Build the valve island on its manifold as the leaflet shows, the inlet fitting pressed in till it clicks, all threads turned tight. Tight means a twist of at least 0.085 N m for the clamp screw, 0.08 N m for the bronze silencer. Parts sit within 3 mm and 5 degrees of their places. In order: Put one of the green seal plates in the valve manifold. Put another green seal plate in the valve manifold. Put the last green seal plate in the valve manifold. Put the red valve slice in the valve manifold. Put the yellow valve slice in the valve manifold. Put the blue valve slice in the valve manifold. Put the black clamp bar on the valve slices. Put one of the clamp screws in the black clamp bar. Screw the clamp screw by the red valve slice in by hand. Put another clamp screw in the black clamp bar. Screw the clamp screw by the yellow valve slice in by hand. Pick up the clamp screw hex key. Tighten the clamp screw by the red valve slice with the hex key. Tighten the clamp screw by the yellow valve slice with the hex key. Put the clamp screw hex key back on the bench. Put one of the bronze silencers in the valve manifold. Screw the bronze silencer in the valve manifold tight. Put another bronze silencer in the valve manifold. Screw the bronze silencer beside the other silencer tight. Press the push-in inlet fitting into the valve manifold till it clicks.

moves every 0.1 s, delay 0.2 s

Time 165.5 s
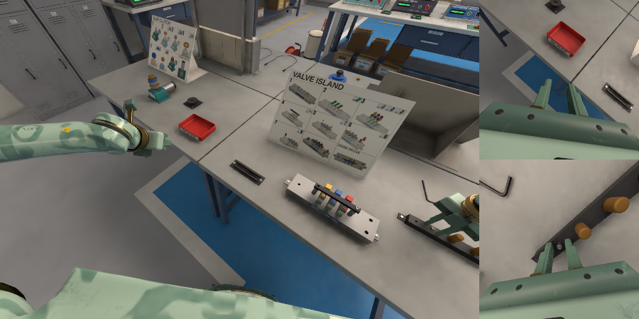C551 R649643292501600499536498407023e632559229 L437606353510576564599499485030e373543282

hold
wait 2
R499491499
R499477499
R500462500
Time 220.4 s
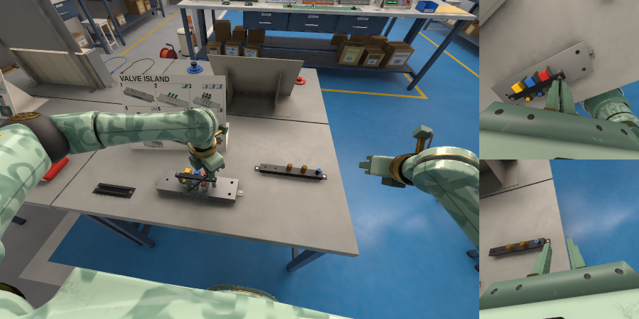C551 R595608329510577563599499485031e617587231 L475623331500600500557500418005e407558308

hold
hold
L500501500500493500500e500496501
L501500500500484500500
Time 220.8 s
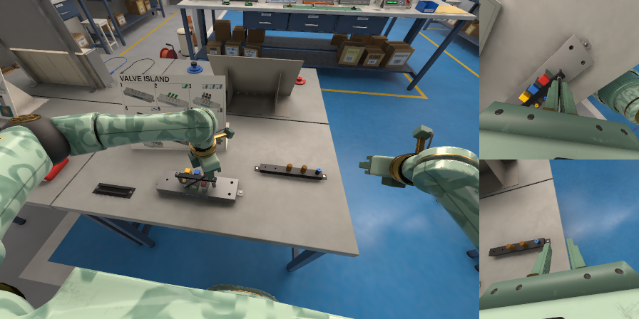C551 R595608329510577563599499485031e617587231 L475623331501600500544500410006e407558308

L501500499499482500500
L501500499499485499500
L500500499500491499500
L500498499501496500500
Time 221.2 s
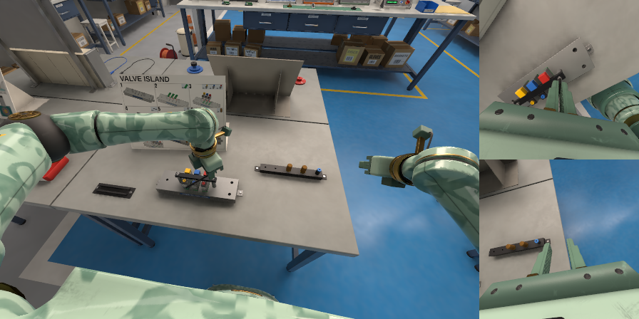C551 R595608329510577563599499485031e617587230 L475624331501600500563499422004e408557308

L499487500500495500500
L498477500500488500500
L494480501500472500500
R500499499 L491489501500457500500
